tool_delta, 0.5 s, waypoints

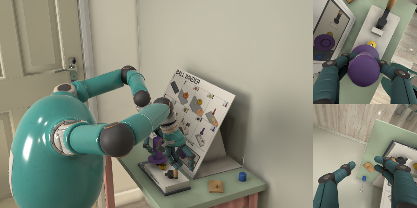R 81 654 1187, 31 95 2, -68 21 70, 44, tips 0 -31 146, 12 30 147, -12 30 147. L -15 719 1440, 25 95 -21, -69 3 -73, 32, tips 0 25 144, 12 -23 146, -12 -25 146. Base. Camera 1722, -1 33 94, 100 3 0

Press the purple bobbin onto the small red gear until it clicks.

R499499500500500500501t500500500i500500500m500500500 L498499503500498500485t500470487i500524491m500526491 B500500500
